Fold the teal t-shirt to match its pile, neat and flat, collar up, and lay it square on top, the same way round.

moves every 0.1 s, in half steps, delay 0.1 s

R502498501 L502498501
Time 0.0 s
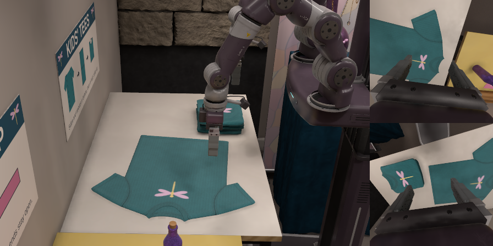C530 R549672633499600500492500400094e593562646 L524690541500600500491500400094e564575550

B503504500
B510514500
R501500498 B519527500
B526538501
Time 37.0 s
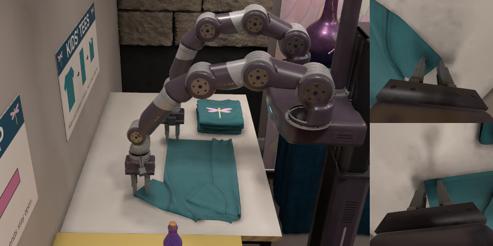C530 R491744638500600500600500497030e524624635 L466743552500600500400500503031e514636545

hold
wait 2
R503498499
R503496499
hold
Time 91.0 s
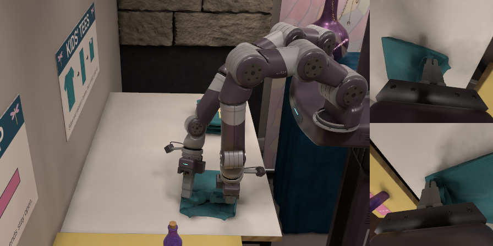C530 R504736536488593465538537585002e553634584 L539736532506594533492534406002e540612514

R501518498497500503500 L502518496502500501500
R503510499
L502502501
hold
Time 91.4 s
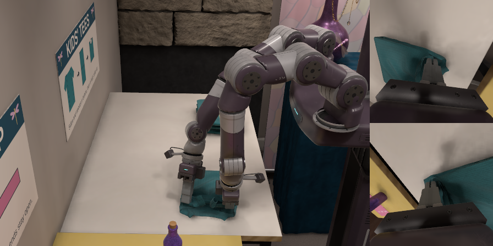C530 R503740535487592463536539585002e553638584 L539740530506594534492535406002e540616512

hold
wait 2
L502498505
hold
R503498503 L502498505
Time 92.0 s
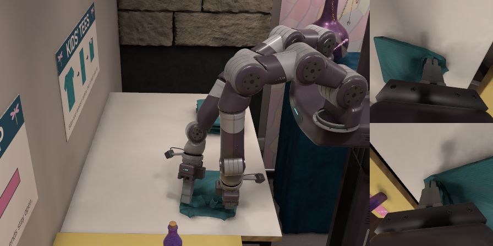C530 R503740535487592463536539585002e553638584 L539740531506594534492534406002e539616512

hold
hold
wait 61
R501496498500500500510 L503496499500500500510
R502494496500500500516 L502494496500500500516
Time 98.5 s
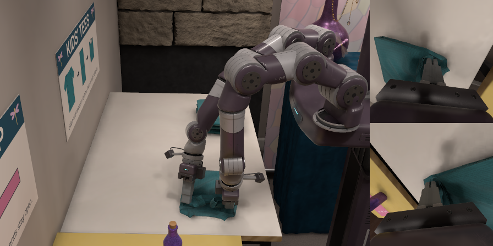C530 R503740535487592463536539585002e553638584 L539740531506594534492534406002e539616513

R501492492 L501492494
R501490492 L501490492
R502486495 L501486492
R502480496 L502480496
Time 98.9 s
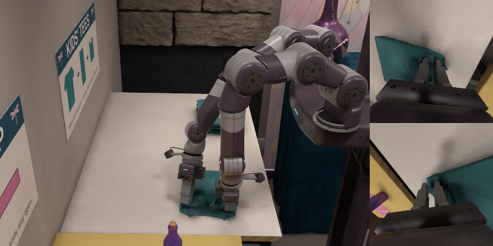C530 R503739533487592464536539585018e554638583 L539739529506594534492535406018e540615511

R503478499 L502478501
R503478503 L503480503
R503478508 L503480508
R501478512 L503480512
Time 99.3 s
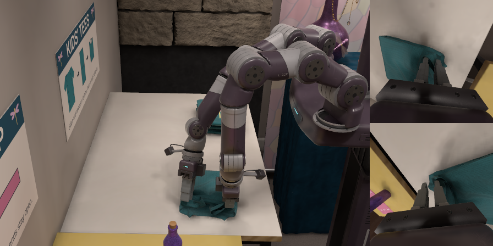C530 R503735533487592463536539585018e554634583 L539735529506594534492534406018e541611511

R503484517 L503484517
R505492522500498500497 L505492522500500500497
R507496527 L502496529
R509498533 L500500538499500502500
